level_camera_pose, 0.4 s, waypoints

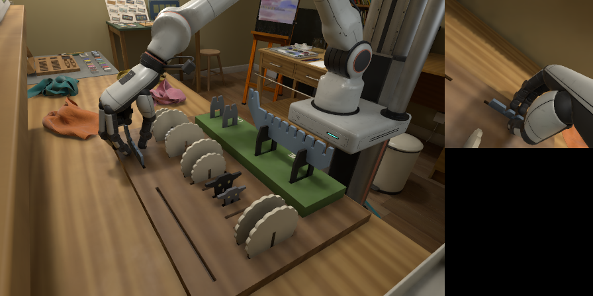R -215 355 590, 0 100 0, -85 0 -53, 20, tips 21 46 176, 34 87 178, 9 87 178, -14 57 94, -30 55 85. Camera 405, 1 52 85, 100 -3 0
R446589397500600500415500447020t500500500i500500500m500500500r500500500l500500500

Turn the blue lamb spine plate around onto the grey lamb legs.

R446589397499600500415500447015t500505500i500496500m500495500r500501499
